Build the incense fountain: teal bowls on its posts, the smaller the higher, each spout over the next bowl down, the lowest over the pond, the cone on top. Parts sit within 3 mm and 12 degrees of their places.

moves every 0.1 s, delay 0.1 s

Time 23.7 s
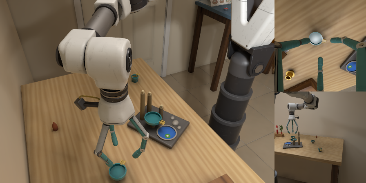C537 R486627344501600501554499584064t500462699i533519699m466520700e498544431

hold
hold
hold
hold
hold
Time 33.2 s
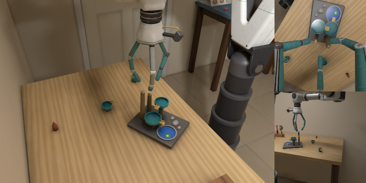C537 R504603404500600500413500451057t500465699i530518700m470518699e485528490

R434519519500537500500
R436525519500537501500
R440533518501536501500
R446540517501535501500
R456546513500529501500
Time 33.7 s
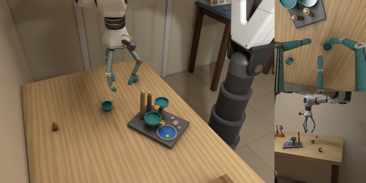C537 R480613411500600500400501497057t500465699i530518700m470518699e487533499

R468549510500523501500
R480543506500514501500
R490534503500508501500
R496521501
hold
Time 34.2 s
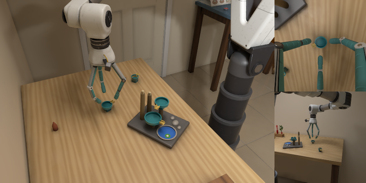C537 R471629414500600500402500518057t500465699i530518700m470518699e488541500

hold
hold
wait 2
R502504499500499500500t500502499i497498499m503498499e500500500
R502510498500498500500t500507499i491495498m509495498e500502499
R502515498t500502500i498498500m502498500
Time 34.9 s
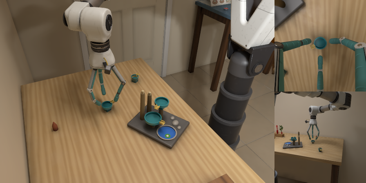C537 R471630414500600500402500518053t500467699i528516699m472516699e488541500

R502517498t500505499i494496499m506496499
R502515499500499500500t500498501i503502501m497502501
R501511499t500501501i499500501m501500501
R501507499t500503501i498499501m502499501
R501504499
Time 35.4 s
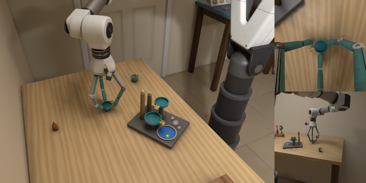C537 R471637414500600500401500516043t500471699i524514699m476514699e488543499

hold
Rt500506498i492495497m508495497
R502497499t500511496i485491495m515491495
R502494499t500512497i484491495m516491495
R501486499t500513496i482490494m518490494
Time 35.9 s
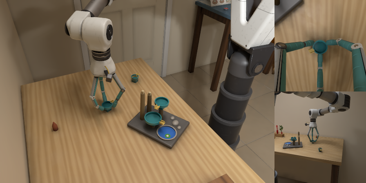C537 R471637414500600500401500516037t500475698i521512699m478512699e488544499

R501478500t500513497i481490494m519489494
R501472500
R501470500i480489494m520489494
R501477499
Ri481490494m519490494
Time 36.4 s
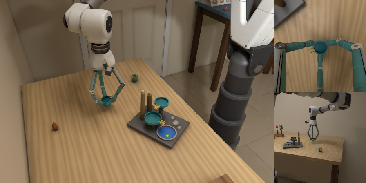C537 R471629414500600500401500516036t500476698i521512699m478512699e488540500

Rt500512497i482491494m518491494
Rt500511498i483492495m517492495
hold
Rt500510497i484492495m516492495
R502498500t500508498i486493496m514493496
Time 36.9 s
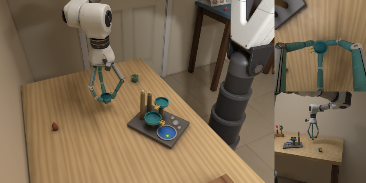C537 R471627414500600500401500516036t500476699i521512699m479512699e488539500

R505492499500501500500t500507498i488494496m513494496
R510484498500505500500
R521474496500517500500i487494496
R532467494500530500500t500508498i485493496m514493496
R542463492500544500500
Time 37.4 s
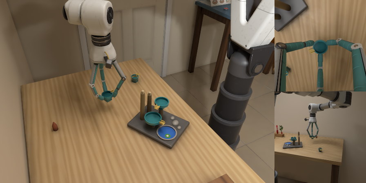C537 R474622413500600500403500524037t500475699i522512699m479513699e488537500

R547463491500553500500
R551465491501559500500
R552467491501561500500e497490490
R553470491501562500500e496489489
R553473490500560500500
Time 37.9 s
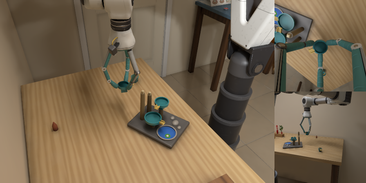C537 R494608410499600500449500586037t500475699i522512699m479513699e487533497

R552483491500553499500
R546494492500542499500
R534507494500528499500
R522514496500517500500
R512513498
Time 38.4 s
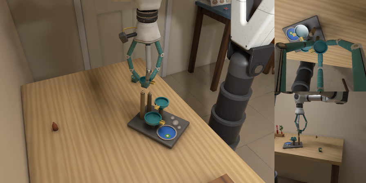C537 R509605407500600500498500600037t500475699i522512699m479513699e485533491

hold
R503503499
hold
hold
hold
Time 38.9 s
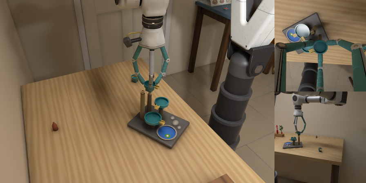C537 R511608406500600500503500600037t500475699i522512699m479513699e485535491

R501501498501501500500
R501503497
R501505497
R501506498501501501500
R502507499
R502507499
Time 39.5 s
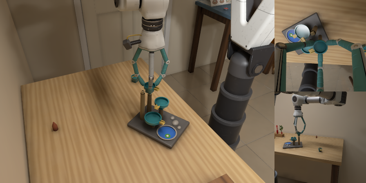C537 R510610406500600501504499600037t500475699i522512699m479513699e485536489

R502507499
R501507499
R501505500i485494496
hold
hold
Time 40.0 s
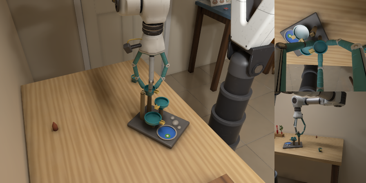C537 R511613406499600501504499600037t500475698i521513699m479513699e486537489

hold
Rt500504499i492497498m507496498
Rt500501500i500500501m500500501
R501499499t500499500i501501500m499501500
Rt500498500i501501500m499501500
Rt500498500i502501500m499501500
R502498499t500497500i502501500m498501500
R502492499t500499500
